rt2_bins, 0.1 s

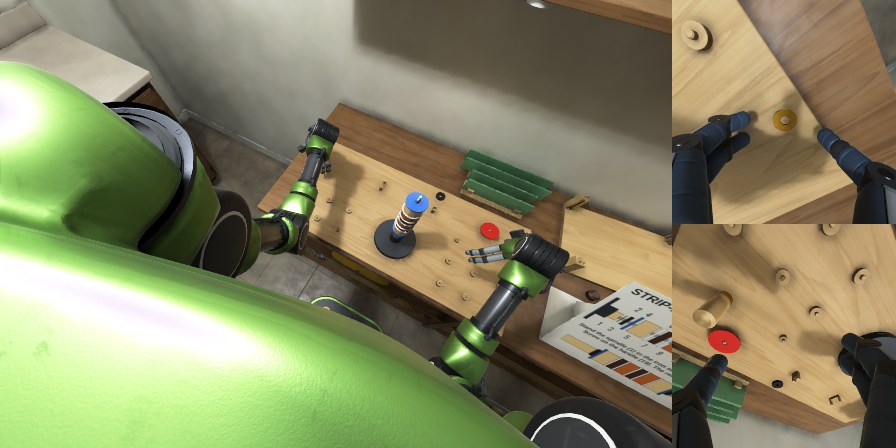R 518 -259 154, 19 22 -96, -76 65 0, 115, tips 0 -67 146, 12 65 147, -12 65 147. L 607 397 50, 0 0 -100, 65 76 0, 67, tips 0 43 146, 12 -41 147, -12 -42 147. Base. Camera 84 30 869, 35 20 -91, 50 -87 0

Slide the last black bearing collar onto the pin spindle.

0 142 140 122 125 130 127 58 128 131 128 128 124 128 128 124 128 128 128 128 128 128 128 119 128 128 128 128 128 128 128 128 128 128 128 128
